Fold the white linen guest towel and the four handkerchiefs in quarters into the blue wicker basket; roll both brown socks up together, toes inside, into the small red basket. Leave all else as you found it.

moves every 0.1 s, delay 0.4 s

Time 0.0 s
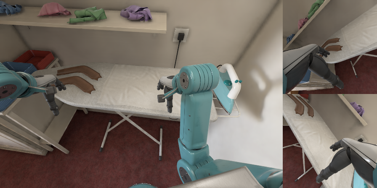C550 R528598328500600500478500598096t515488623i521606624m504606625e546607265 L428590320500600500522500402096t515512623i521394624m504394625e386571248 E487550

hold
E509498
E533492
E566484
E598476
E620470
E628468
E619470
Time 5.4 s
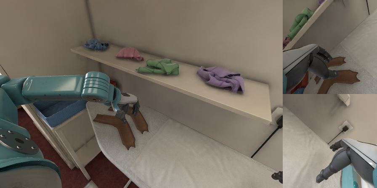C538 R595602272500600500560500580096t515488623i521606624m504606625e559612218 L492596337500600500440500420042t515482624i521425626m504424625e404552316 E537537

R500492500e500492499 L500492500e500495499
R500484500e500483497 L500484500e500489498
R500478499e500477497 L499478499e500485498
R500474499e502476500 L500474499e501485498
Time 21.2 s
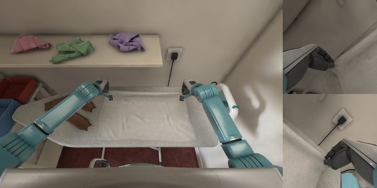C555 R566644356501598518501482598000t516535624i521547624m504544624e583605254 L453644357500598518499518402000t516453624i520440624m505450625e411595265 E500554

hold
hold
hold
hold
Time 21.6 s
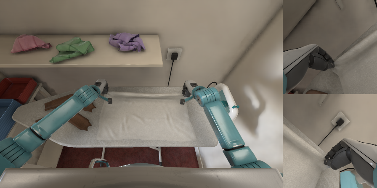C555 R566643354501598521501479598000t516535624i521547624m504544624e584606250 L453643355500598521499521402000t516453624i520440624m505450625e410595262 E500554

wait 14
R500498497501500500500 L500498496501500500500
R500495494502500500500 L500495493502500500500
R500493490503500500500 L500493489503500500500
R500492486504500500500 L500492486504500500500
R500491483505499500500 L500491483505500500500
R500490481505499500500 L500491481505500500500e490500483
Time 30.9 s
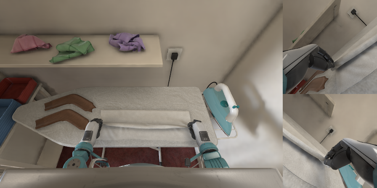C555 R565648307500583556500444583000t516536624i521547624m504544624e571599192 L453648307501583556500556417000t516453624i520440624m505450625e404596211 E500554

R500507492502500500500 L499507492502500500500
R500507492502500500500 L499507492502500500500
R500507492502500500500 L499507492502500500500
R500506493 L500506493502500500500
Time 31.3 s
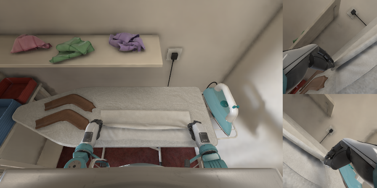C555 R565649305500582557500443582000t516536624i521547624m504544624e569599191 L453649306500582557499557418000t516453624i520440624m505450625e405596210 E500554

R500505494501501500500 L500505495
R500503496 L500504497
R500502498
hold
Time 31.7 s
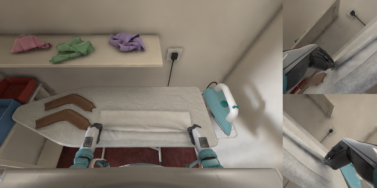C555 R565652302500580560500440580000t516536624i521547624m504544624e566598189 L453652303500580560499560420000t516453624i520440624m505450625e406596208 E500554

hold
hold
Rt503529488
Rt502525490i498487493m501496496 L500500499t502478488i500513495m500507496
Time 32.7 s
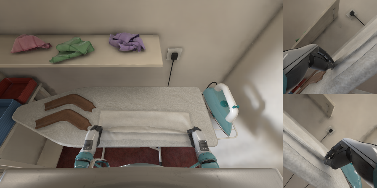C555 R565654300501580560501440580000t516537624i522549624m503546624e564597189 L452654301500580560499560420000t516454623i520440624m504450624e406596208 E500554

hold
Li500501500
hold
hold
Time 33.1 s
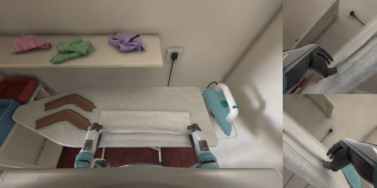C555 R565654300501580560501440580025t515527624i521568625m504565625e564597189 L452654301500580560499560420026t515474624i521432625m504433625e406596208 E500554

hold
hold
Lt500500501
hold
hold
Lt500501500
L500500501501500500500
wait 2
R500499500
R500497501499500500500 L500498500499500500500t500501500
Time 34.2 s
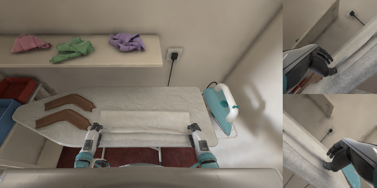C555 R565654300501580560501440580026t515526624i521568625m505567625e564597189 L452654301500580560499560420025t515473625i521433625m504432625e406596208 E500554

R500495501498500500500 L500495501497500500500
R500492502496499500500 L499493502495500500500
R500491502495499500500 L499491502494500500500
R500492504493500500500 L500492504493500500500t500499500
R499495505492500500500 L501495506492500500500
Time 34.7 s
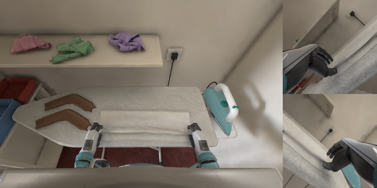C555 R565653300501580560501440580026t515526624i521568625m505567625e564597188 L452653301500580561499561420026t515474625i521433625m504432625e406596207 E500554

R499498508492500500500 L501498510492500500500
R500500511491500501500 L501500512491500500500
R500500513491500501500 L502500514491500500500
R499501513492500500500e520507519 L503501515491500500500
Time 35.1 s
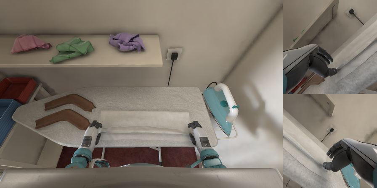C555 R565650301500584555500445584026t515526624i521568625m505567625e570597188 L452651301500584554499554416027t515474625i521433625m504432625e404595208 E500554

R499502510493500499500e516506517 L503502512493500500500
R500503508495500500500e509505513 L502503509495500500500
R499506505497499500500e502504509 L501506505497500500500
R499508503e499503506 L501508504
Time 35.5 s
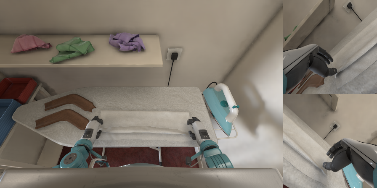C555 R565650304500590544501456590026t515526624i521568625m505567625e577599194 L453650306500590543499543410026t515473625i521433625m504432625e402596214 E500554

R499507502500500500500e497502503 L501507503
R499505502e498501502 L501505502
L500503500
R500501500
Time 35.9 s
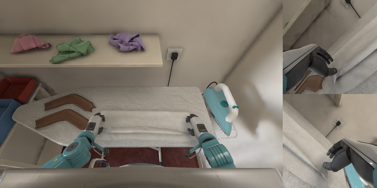C555 R564651308500594535500465594026t515526624i521568625m505567625e581601200 L454652310500594534499534406026t515473625i521433625m504432625e403597220 E500554

hold
Lt500501500
hold
R500500496 L499500497
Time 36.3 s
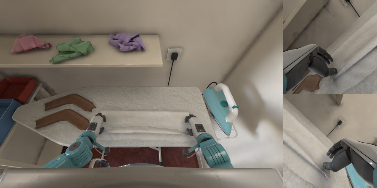C555 R564654309500594535500465594026t515526624i521568625m505567625e581602201 L454654311500594534499534406026t515473625i521433625m504432625e404598221 E500554

R500500493 L499500493
R501500492 L499500491
R501500492 L498500491
R501500491 L498500492
R500500491 L499500491500500499500
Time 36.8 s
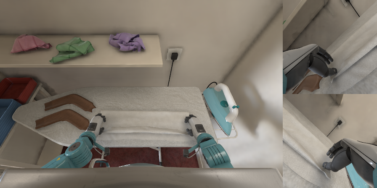C555 R564654309500594535500465594026t515526624i521568625m505567625e580602200 L454654311500594534499534406025t515473624i521433625m504432625e404598221 E500554

R500500491 L499500491
R501500492 L499501492
L499501495
hold
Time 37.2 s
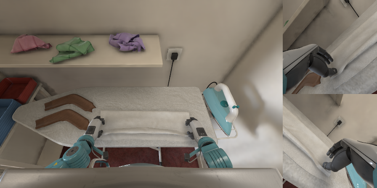C555 R564654305500594535500465594026t515526624i521568625m505567625e580600197 L453654307500594534499534406026t515473624i521433625m504432625e403597217 E500554

R500500500 L500500500
hold
hold
hold
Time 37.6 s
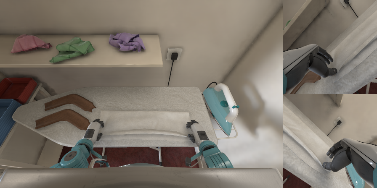C555 R565654302500594535500465594026t515526624i521568625m505567625e580599194 L453654303501594534500534406026t515473624i521433625m504432625e402596215 E500554

R500500496 L499500497
R501500493 L499500493
R502500491 L498500492
R502501491499501500500 L498500492
R501501492 L499500492
R501500492500500500500 L499500492t500501500
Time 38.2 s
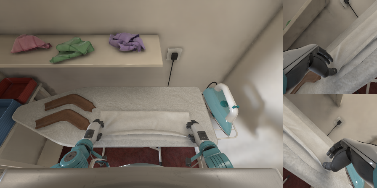C555 R564654301500594535500465594026t515526624i521568625m505567625e580598193 L453654303501594534500534406026t515473624i521433625m504432625e402596214 E500554

R502500491 L498500492
R502500492 L498500491
R501500492 L499500492
R501500492 L499500493500501501500
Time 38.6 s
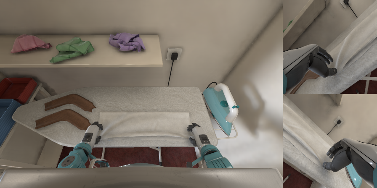C555 R565654297500594534501466594026t515526624i521568625m505567625e579597190 L452654299501594534500534406026t515473624i521433625m504432625e401594211 E500554

L499500496
L500500498500500500500
R500500500
hold
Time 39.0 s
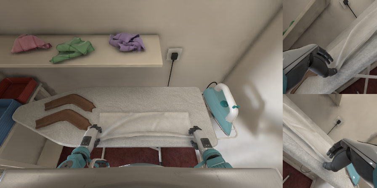C555 R566654294500594534501466594026t515526624i521568625m505567625e579594187 L452654296501594534500534406026t515474624i521433625m504432625e401593209 E500554

hold
R499497501 L501497501
R498493501 L502493502
R497490502 L504490502
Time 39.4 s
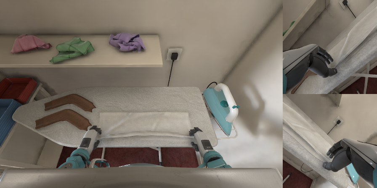C555 R566654292500594534501466594026t515526624i521568625m505567625e579594186 L451654294500594534499534406027t515474624i521433625m504432625e400592208 E500554

R495490504 L507490503
R492493507499500500500 L511494506499500500500
R489498509498500500500 L514498508498500500500
R485500510497500500500e500509513 L516500509498500500500
R482500511497500500500e503510516 L518500510498500500500
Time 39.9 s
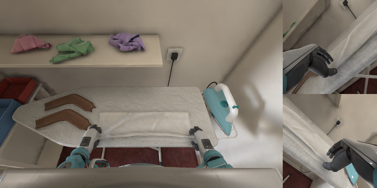C555 R565652293500594534501466594026t515526624i521568625m505567625e579593186 L452651295500594534499534406027t515474624i521433625m504432625e400592208 E500554

R481499513497500500500e501511518 L520499511497500500500
R480500513e499512519 L521499512497500500500
R478500513498499500500e499512520 L522500512497500500500
R477500513497499500500e499511522 L522500511
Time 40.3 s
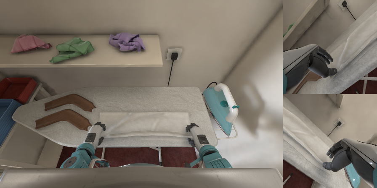C555 R562650296500595532501468595026t515526624i521568625m505567625e578596190 L457650298500595532499532405027t515474624i521433625m504432625e404596211 E500554

R477500512497500501500e498510522 L522500510498500499500
R478500511498500501500e498510522 L522500510497500499500
R479500510498500500500e498509521 L521500508497500500500
R479500508497500500500e499507521 L519500507498500500500
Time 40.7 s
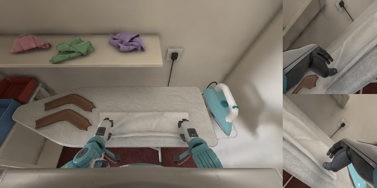C555 R552650302501596528501472596026t515526624i521568625m505567625e578601198 L467650303500596528499528404027t515474624i521433625m504432625e412602217 E500554

R481500505e500505519 L518500505498500500500
R484502503498500500500e501504515 L516502502498500500500
R487507500e499503510 L513506500
R489511499e500502507 L510511499
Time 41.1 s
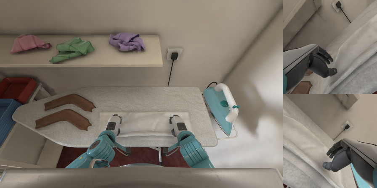C555 R542650307500597525501475597026t515526624i521568625m505567625e577605207 L477650307500597525499525403027t515474624i521433625m504432625e421606223 E500554

R492510499e502501506 L507511499
R495508499e503500505 L506508499
R498505499 L503505499
hold
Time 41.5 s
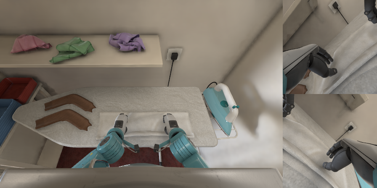C555 R535651308501598521501478598026t515526624i521568625m505567625e577607214 L483651308500598522499522402027t515474624i521433625m504432625e427609226 E500554

hold
hold
R500500497 L499500497
R500500493 L499500493
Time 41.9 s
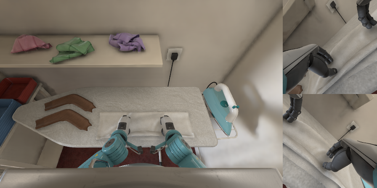C555 R532655308500598522501478598026t515526624i521568625m505567625e577608216 L486655308500597522499522403027t515474624i521433625m504432625e429609226 E500554

R500500491 L499500491
R500500492 L500500492t500499500
R501500493i500499501 L500500493
R501501492 L499500492499500500500
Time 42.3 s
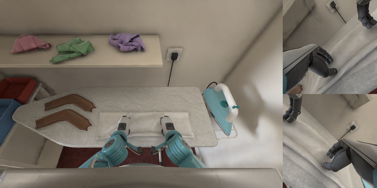C555 R532655307500598522501478598026t515526624i521568625m505567625e577608215 L486655307500597522499522403027t515474624i521433625m504432625e429609225 E500554

R500501491 L499500492
R500500492 L500500492t500501500e496499497
R500500492 L500500492
R500500492t500499501 L499500492
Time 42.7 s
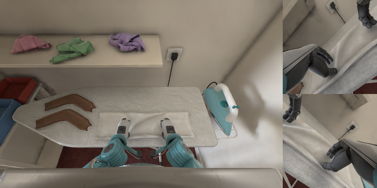C555 R533655303500598522501478598026t515527624i521568625m505567625e578607212 L486655303500598522499522402025t515473624i521433625m504432625e428608222 E500554

R500500492 L499500492
R501501492 L499500492
R501501492500499500500t500498500 L500501492
R500500492 L500500493
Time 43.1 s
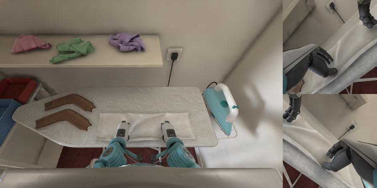C555 R532655300500598522501478598025t515527624i521567626m505567625e578606209 L485655300500598522499522402026t515473624i521433625m504432625e427608220 E500554

R500500495 L500500496
Rt500498500
Rt500499500
Rt500501500 L500500500
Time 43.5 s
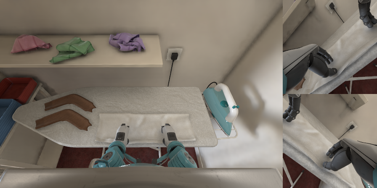C555 R533655297500598522500478598024t515528625i521567626m505567625e579605206 L485655297500598521499521402026t515474624i521433625m504432625e426607218 E500554

Rt500501500
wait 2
R500497501 L500496501
R500493502 L500492502
R500490504500501500500 L500490504
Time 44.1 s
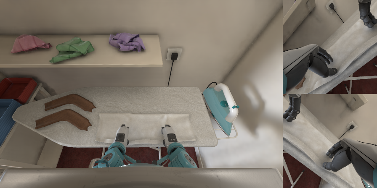C555 R533655295500598522500478598026t515526624i521567626m505567625e579604205 L485655296500598522499522402026t515474624i521433625m504432625e426607217 E500554

R499490506 L501490507
R499493511 L501493512
R499497516 L501497516
R500499520 L501499520
